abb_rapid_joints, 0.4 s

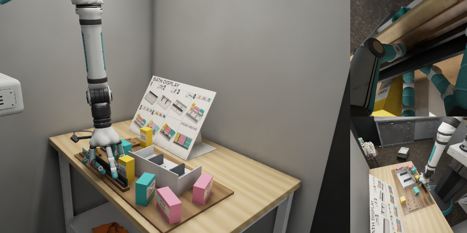R joints 1 51 124 -61 13 66, 424 -51 38, -3 -19 -98, 99 -11 -1, 24, tips 0 -20 147, 112 -36 130, 12 17 146, -12 16 147, -113 -37 129. Torso joints 885. Base. Camera -63 -767 518, 72 62 -32, 67 -74 4
MoveAbsJ [0.6,50.9,124.4,-60.6,12.6,65.9], vmax, fine, tool0;
g_MoveTo 23.9;
Set_thumb [0.0,-19.9,146.5];
Set_index [111.6,-36.2,130.4];
Set_middle [11.7,16.5,146.2];
Set_ring [-11.6,16.0,146.6];
Set_little [-112.6,-36.7,129.1];
Set_torso [885.3];
Set_base [0.0,0.0,0.0];

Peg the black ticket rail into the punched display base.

MoveAbsJ [0.6,50.9,124.5,-60.7,12.6,66.0], vmax, fine, tool0;
g_MoveTo 14.1;
Set_thumb [0.0,-14.9,146.5];
Set_index [113.1,-36.6,128.8];
Set_middle [9.7,12.5,146.2];
Set_ring [-8.6,12.0,146.6];
Set_little [-112.6,-37.0,129.2];
Set_base [-0.1,-0.2,0.0];
